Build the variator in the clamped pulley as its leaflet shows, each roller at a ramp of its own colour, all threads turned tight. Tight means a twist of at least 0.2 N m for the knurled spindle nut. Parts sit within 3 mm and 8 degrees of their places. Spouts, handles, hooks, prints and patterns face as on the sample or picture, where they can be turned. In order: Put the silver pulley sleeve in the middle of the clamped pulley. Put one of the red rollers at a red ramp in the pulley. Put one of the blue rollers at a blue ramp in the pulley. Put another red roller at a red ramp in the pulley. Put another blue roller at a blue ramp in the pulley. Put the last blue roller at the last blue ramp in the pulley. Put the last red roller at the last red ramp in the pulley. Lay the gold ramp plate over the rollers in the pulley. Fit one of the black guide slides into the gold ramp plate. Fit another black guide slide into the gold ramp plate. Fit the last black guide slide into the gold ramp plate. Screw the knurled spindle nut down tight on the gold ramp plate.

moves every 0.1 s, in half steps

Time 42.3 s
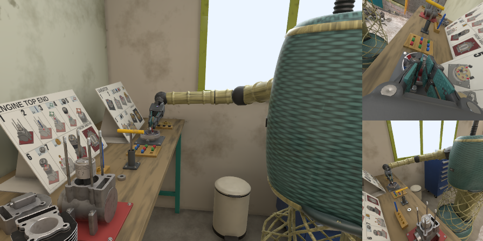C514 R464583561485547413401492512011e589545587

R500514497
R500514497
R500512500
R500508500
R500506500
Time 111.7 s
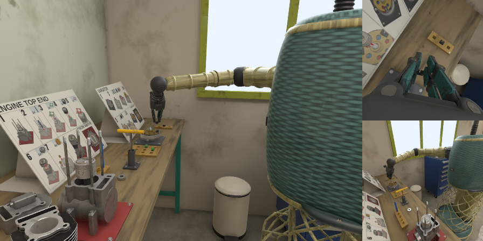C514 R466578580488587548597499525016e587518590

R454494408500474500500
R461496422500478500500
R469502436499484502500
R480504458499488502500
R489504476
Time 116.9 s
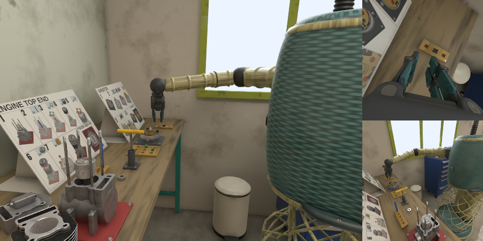C514 R468582597495587548599500511027e588519590

R534514595503528500500e517510504
R528518580503522500500
R522522562503518500500
R516518541503512500500
R509512523503506500500
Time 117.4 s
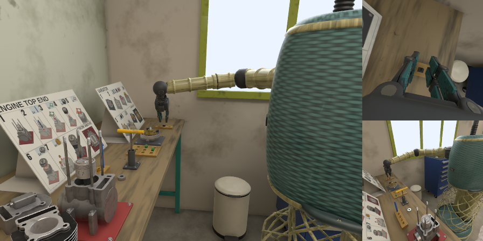C514 R475588617505587550600500491027e591521591

R504504508
R502500501500502500500
hold
hold
hold
R500502497
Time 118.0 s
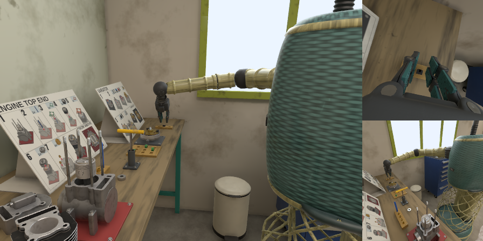C514 R476588618505587550599500490027e591521591

R500508497
R501514498
R504518498
R504518498
R501516498
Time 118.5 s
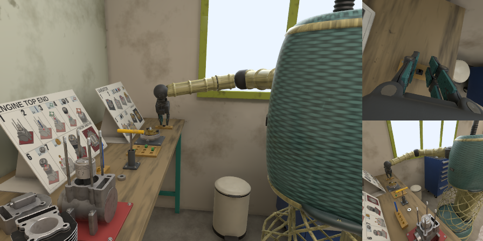C514 R476592618505587550599500490027e591522591

R498510499
R500504497500500500482
R501500498
hold
hold
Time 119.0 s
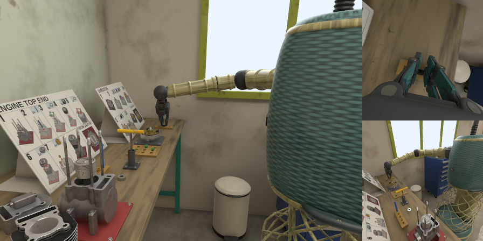C514 R476594618505587550599500490016e591523591

hold
R500490497
R500476497
R500458497
R498444496500498500500
R494444488500488500500e510486503
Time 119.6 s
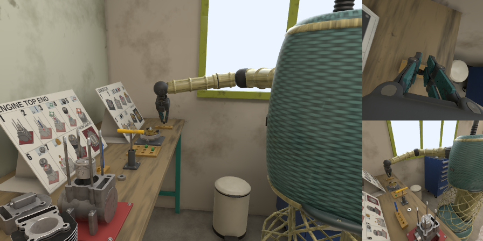C514 R476586618505587550600500490016e592520591

R492456478500476500500
R488474464500464500500
R484484453500452500500
R479490444500440500500
R477490437499434502500
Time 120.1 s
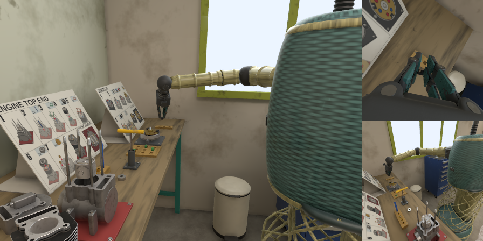C514 R472579607486586548596499528016e599517593

R478492433499432502500e539502506
R477492430499430502500
R477492430500430500500
R477490430499430502500
R479490428497430500500
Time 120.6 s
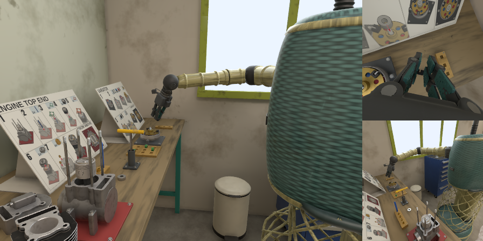C514 R466576589460586530559499581016e606516594

R480490430497428500500e512500502
R480490430499430502500e507504501
R480490430499430502500e496506499
R481490428498430499500
R483492426498430499500
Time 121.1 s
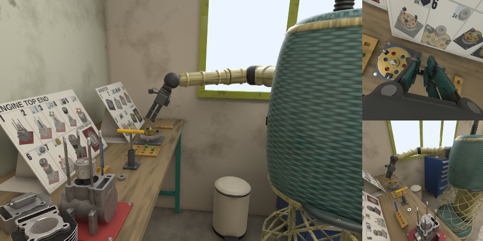C514 R460574570450587499497499600016e606516594

R483490426499430502500
R484490428497430500500
R486492429498430499500e455516492
R486494432498434499500e451514491
R488502441499444502500e454510490
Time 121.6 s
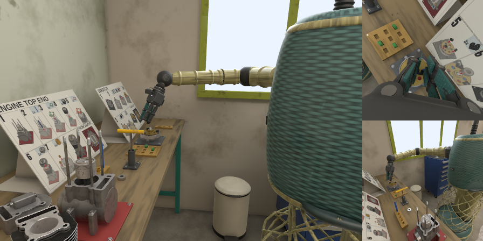C514 R456572551461587469438500578016e596518592

R492510452499454502500e459518490
R495520468500468500500e471518492
R496532479500480500500e479516494
R498526493
R501516498
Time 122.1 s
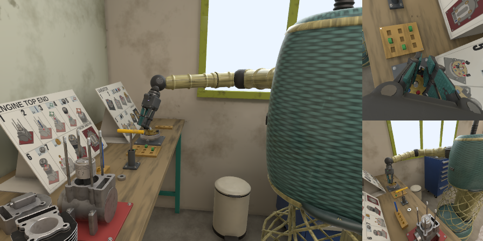C514 R455577543471587460419500559016e589522590

R501506498
hold
hold
hold
hold
R500500497
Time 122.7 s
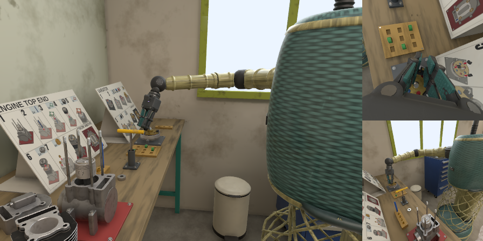C514 R455579543470587460419500559016e589522590

R498504496
R497506495
R495508493
R497508495
R497508497
